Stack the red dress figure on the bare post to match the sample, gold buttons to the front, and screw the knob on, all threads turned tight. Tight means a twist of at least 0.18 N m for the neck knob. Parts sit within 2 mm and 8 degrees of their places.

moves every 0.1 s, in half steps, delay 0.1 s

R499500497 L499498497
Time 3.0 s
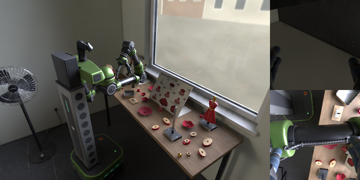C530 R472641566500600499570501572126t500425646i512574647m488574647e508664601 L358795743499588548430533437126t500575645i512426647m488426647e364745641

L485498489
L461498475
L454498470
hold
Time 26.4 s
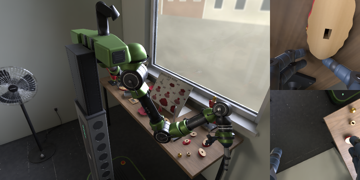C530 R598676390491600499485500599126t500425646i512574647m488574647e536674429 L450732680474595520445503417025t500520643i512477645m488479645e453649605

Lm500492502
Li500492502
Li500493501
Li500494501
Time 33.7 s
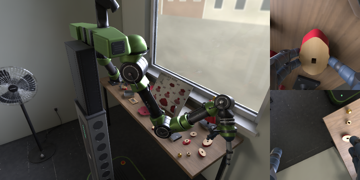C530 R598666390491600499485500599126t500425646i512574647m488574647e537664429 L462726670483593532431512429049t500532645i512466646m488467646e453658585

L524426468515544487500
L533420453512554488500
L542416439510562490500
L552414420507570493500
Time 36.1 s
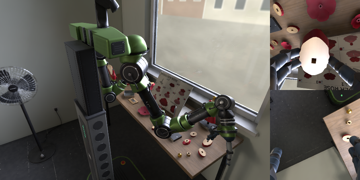C530 R598666390491600499485500599126t500425646i512574647m488574647e537664429 L526664563545589491492514599049t500532645i512466646m488467646e444674536

L576466366501562494500
L576468366503562494500
L577470364503562494500
L577476364503562494500
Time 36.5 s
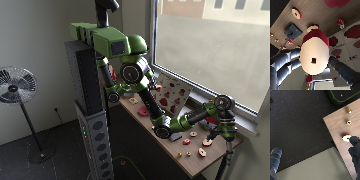C530 R598666390491600499485500599126t500425646i512574647m488574647e537664429 L539658540541588477529512595049t500532645i512466646m488467646e454673535

L577480362503560496500
L577486362504558499500
L577492360508558500500
L576504358512556502500
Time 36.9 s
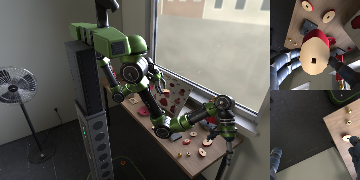C530 R598666390491600499485500599126t500425646i512574647m488574647e537664429 L551655517533588466560508580049t500532645i512466646m488467646e466669530

L573514361515552505500
L564522378517544507500
L552524400517534509500
L530518437513522507500
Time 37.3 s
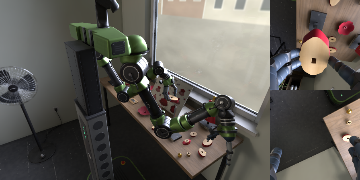C530 R598666390491600499485500599126t500425646i512574647m488574647e537664429 L563657494519592466581504558049t500532645i512466646m488467646e477664521

L514508468
hold
hold
hold
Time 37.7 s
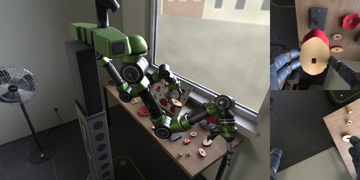C530 R598666390491600499485500599126t500425646i512574647m488574647e537664429 L566659485513595471587503550049t500532645i512466646m488467646e481661517

hold
L498508500
L498516498
L498526500502498500500
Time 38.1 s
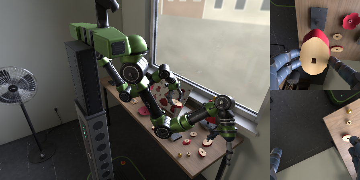C530 R598666390491600499485500599126t500425646i512574647m488574647e537664429 L566660485513595470587503550049t500532645i512466646m488467646e481661517

L498530500
L498534502
L498542500
L496570499
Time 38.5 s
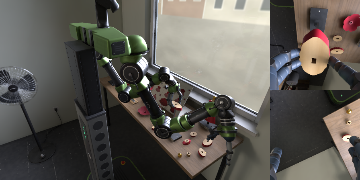C530 R598666390491600499485500599126t500425646i512574647m488574647e537664429 L567665485513595471586503551049t500533645i512466646m488467646e479662517

L496602501
L494626501
L494634501
L494636501
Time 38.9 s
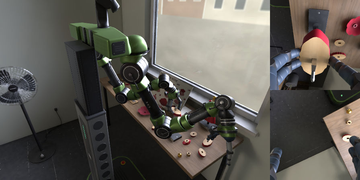C530 R599666390491600499485500599126t500425646i512574647m488574647e537664429 L567680485513595471586503551049t500533645i512466646m488467646e472666520

L494638501
L494638501
L494632501
L494598501
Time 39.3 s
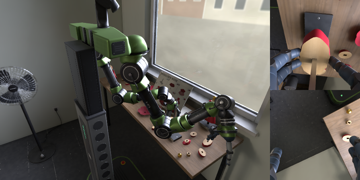C530 R598666390491600499485500599126t500425646i512574647m488574647e537664429 L567703485513595471586503551049t500533645i512466646m488467646e465669522

L494556501
L494522501
hold
hold
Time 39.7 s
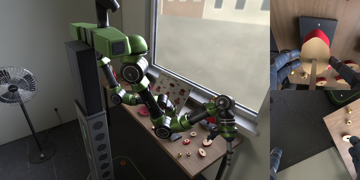C530 R599666390491600499485500599126t500425646i512574647m488574647e537664429 L567715485514595471586503551049t500533645i512466646m488467646e463669523

hold
Lt500493499i500505499m500506499
Lt500499500i500500501m500500501
Lt500501500i500498500m500498500
L496500501t500502500i500497500m500497500
Lt500502500i500496500m500497500
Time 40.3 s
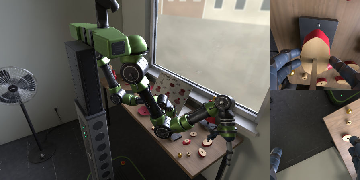C530 R598666390491600499485500599126t500425646i512574647m488574647e537664429 L567716485514595471586503551052t500535645i512466647m488466647e463670523

Lt500502500i500498500
hold
hold
L492488513t500506500i500495500m500494500
L478472532
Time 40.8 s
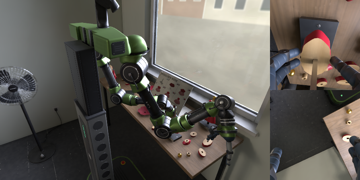C530 R598666390491600499485500599126t500425646i512574647m488574647e537664429 L567716485513595471586503551057t500538645i512463647m488464646e463669523

L460450560
L446430583
L446418583t500498500i500501500m500501500
L461418558
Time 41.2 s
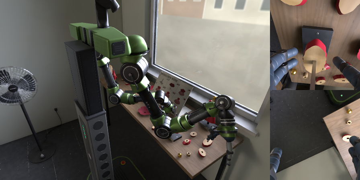C530 R598666390491600499485500599126t500425646i512574647m488574647e537664429 L562709494514595471586503551068t500543645i512458647m488458646e458671527

L481422527
L495424505
L501436496
hold
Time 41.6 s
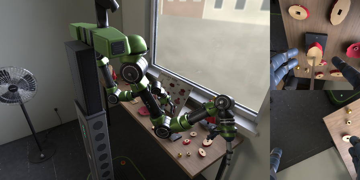C530 R598666390491600499485500599126t500425646i512574647m488574647e537664429 L557696501514595471586503551065t500541645i512459647m488459647e456672529

L498482498
hold
hold
hold
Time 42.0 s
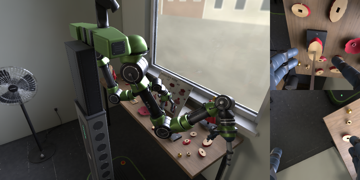C530 R598666390491600499485500599126t500425646i512574647m488574647e537664429 L558691500513595471586503551064t500541645i512459647m488459647e458671528

hold
hold
hold
L496498501
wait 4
B503496500
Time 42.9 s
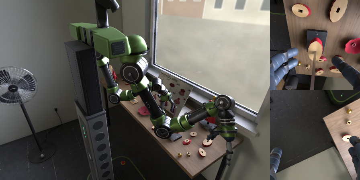C530 R598666390491600499485500599126t500425646i512574647m488574647e537664429 L558691500513595471586503551064t500541645i512459647m488459647e458671528

B505492500
L500500500 B505492500
hold
hold
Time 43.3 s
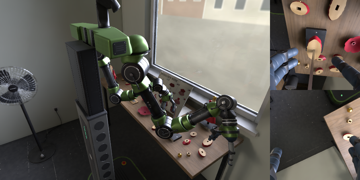C530 R601666389491600499485500599126t500425646i512574647m488574647e539664428 L560691499513595471586503551064t500541645i512459647m488459647e461671527

hold
hold
hold
hold
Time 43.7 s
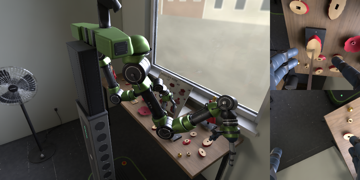C530 R601666389491600499485500599126t500425646i512574647m488574647e539664428 L560690499514595471586503551064t500541645i512459647m488459647e460671527

hold
hold
hold
hold
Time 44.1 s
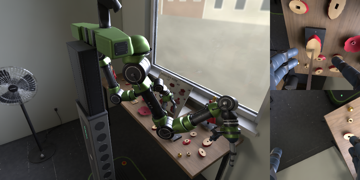C530 R601667388491600499485500599126t500425646i512574647m488574647e539664427 L561691499513595471586503551064t500541645i512459647m488459647e461671527

hold
hold
R498500500 L498500500
R498508500e502510500 L498510500e502510500
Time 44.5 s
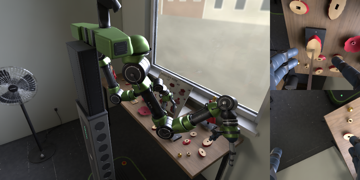C530 R601666389491600499485500599126t500425646i512574647m488574647e539664428 L560691499513595471586503551064t500541645i512459647m488459647e461671527

R496524499e502526500 L498524500e502526500
R496540501e500542500 L496542501e502542500
R498546502e502550500 L498546502e502550500
R498542502e502544500 L498542502e502546500
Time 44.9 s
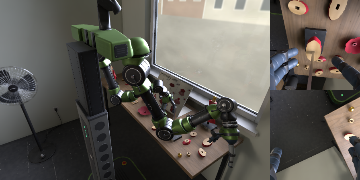C530 R601670388491600499485500599126t500425646i512574647m488574647e539668428 L560694499513595471586503551064t500541645i512459647m488459647e461675527

R498526500e502530498 L498526500e502530498
hold
hold
hold
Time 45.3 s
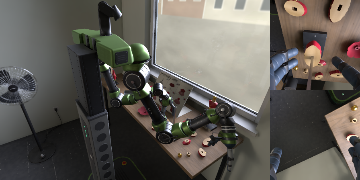C530 R601676388491600499485500599126t500425646i512574647m488574647e539674427 L560700499513595471586503551064t500541645i512459647m488459647e461681527

hold
hold
R503512519503510484500t500502500i500498500m500498500 L498500502
R509526538506524467500t500511500i500489500m500489500
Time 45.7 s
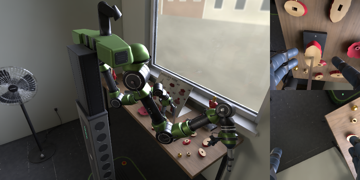C530 R601676388491600499485500599126t500425646i512574647m488574647e539674427 L560700499513595471586503551064t500541645i512459647m488459647e461681527

R516544564514542450500t500512500i500488500m500488500
R522552579522554439500t500511500i500489500m500489500
R524558588530564438500t500511499i500490499m500490499
R524558588537568442500t500511500i500489500m500489500
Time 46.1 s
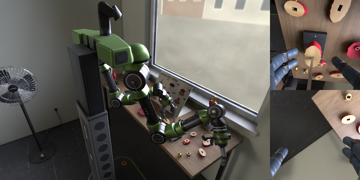C530 R605683399521598505509493599105t500438646i512560647m488560647e531678432 L560700499513595471586503551064t500541645i512459647m488459647e461681527

R524554586542572449500t500511500i500489500m500489500
R525552582545572454500t500512500i500488500m500488500
R524546580548574460500t500503500i500498500m500498500
R522544579551574465500t500515499i500489500m500489500
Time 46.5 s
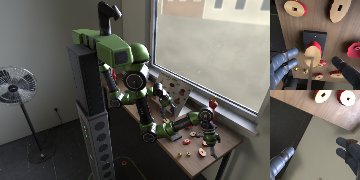C530 R611693414552584511542464583078t500452646i512547647m488547647e518682437 L560700499513595471586503551064t500541645i512459647m488459647e461681527

R520538577554576472500t500504500i500495500m500495500
R518536575557578476500t500514498i500489499m500489499
R519530571558580483500t500498500i500500499m500500499
R517528570559580489500i500501500m500501500
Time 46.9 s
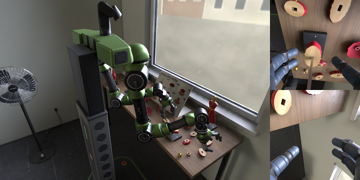C530 R616699427570571506562435543060t500462645i512539646m488539646e510683439 L560700499513595471586503551064t500541645i512459647m488459647e461681527

R517526570560580497500
R517524570558580505500
R520522569557582513500i500501500m500501500
R520520569556582519500
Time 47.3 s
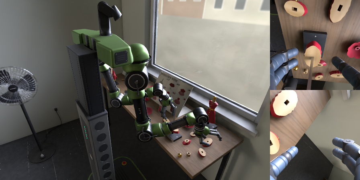C530 R620704438572569495568428487067t500457645i512541647m488541647e510683440 L560700499513595471586503551064t500541645i512459647m488459647e461681527

R519522571554582528500
R519524571548580536500
R519530571540578546500
R519538571532574555500
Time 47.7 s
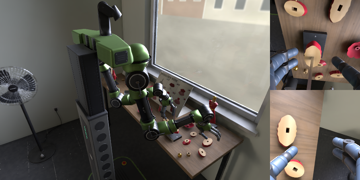C530 R623709450555582486559450437067t500457645i512542647m488542647e519682442 L560700499513595471586503551064t500541645i512459647m488459647e461681527

R518542566523564561500
R516544558516550564500
R510538543508532554500
R505530527504518543500
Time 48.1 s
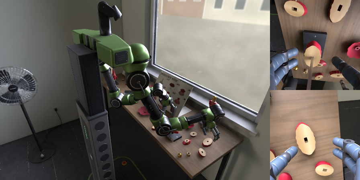C530 R626717461517597485544479413067t500457645i512542647m488542647e537676445 L560700499513595471586503551064t500541645i512459647m488459647e461681527

R501518514501508525500
R499506508502502513500
hold
R496498501
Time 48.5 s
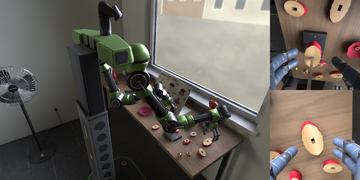C530 R626720463501599486542486410067t500457645i512542647m488542647e547670446 L560700499513595471586503551064t500541645i512459647m488459647e461681527

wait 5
R498496502
hold
hold
R498522500497494507500
R498544500493486517500
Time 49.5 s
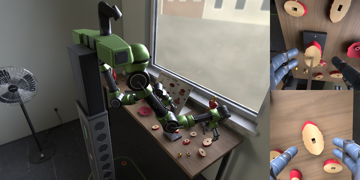C530 R626720464501599486542487410067t500457645i512542647m488542647e548670446 L560700499513595471586503551064t500541645i512459647m488459647e461681527

R498556500491482525500
R500550502493480527500
R500536502494480531500
R500522500495480536500t500503500i500497500m500497500
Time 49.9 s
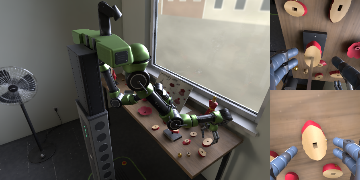C530 R626728464490598482551489415067t500457645i512542647m488542647e555665448 L560700499513595471586503551064t500541645i512459647m488459647e461681527

R498508500497484528500t500511500i500489500m500489500
Rt500512500i500488500m500488500
Rt500512500i500488500m500488500
Rt500502500i500498500m500498500
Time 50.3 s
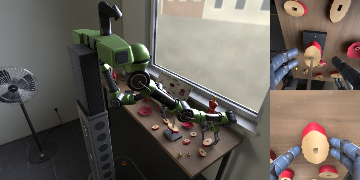C530 R626732463476595478560497420052t500465646i512534647m488534647e568653450 L560700499513595471586503551064t500541645i512459647m488459647e461681527

R496496501500500500500t500506498i500496499m500497499
Rt500511497i500492498m500493498
Rt500514496i500490498m500490498
Ri500490498
